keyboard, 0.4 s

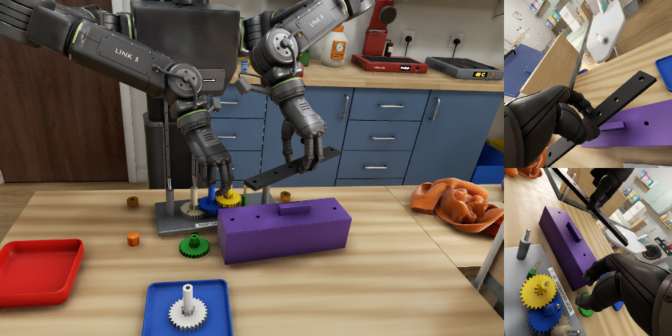R -45 378 633, 0 100 -1, 67 0 -74, 25, tips 12 20 105, 20 59 106, 5 58 105, -8 33 55, -18 33 50. L 104 304 605, 0 100 0, -67 0 74, 23, tips 12 -22 104, 19 -58 105, 6 -58 105, -9 -36 47, -18 -35 43. Base. Camera 481, 3 47 88, 100 -7 0

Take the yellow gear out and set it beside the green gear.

R> d15 r1 w31 L> d1 x15
